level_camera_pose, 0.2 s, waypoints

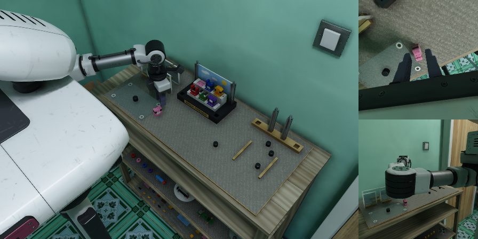R -102 857 858, 0 100 0, 45 0 -89, 29. Base. Camera 946, -3 75 66, 100 4 0
R474714464500600500545500411029 B500500500

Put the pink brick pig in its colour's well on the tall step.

R470718464500600499553499416029
